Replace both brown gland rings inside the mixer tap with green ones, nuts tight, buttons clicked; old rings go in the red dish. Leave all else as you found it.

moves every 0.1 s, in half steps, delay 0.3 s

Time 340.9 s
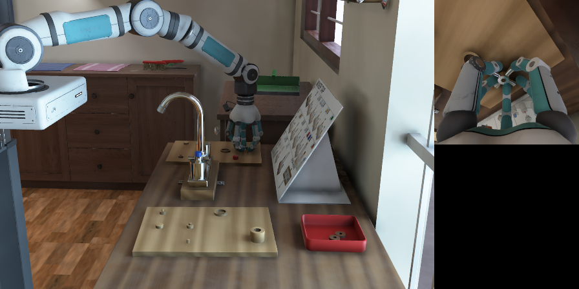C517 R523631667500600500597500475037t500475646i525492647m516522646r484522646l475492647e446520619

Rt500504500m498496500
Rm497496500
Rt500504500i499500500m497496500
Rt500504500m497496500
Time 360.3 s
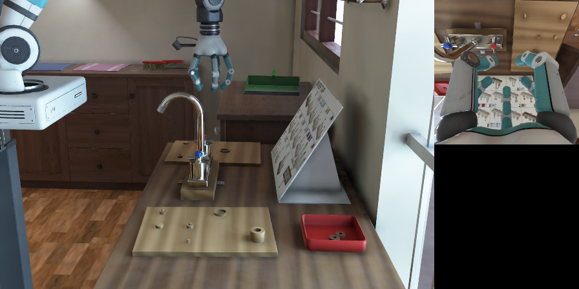C517 R495569628500600500584500554060t500462647i537488647m523531647r478531647l464488647e412459591

hold
hold
hold
hold
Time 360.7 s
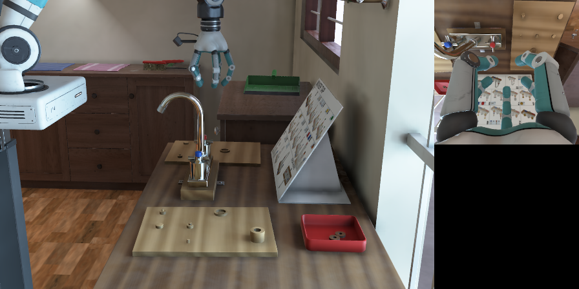C517 R495568629500600500584500554060t500462647i537488647m523531647r478531647l464488647e412459591

hold
hold
hold
hold
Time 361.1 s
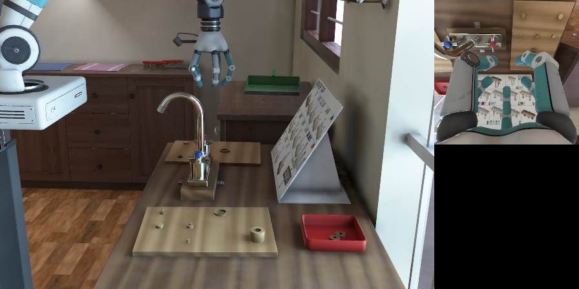C517 R495568629500600500584500554060t500462647i537488647m523531647r478531647l464488647e412459591

done
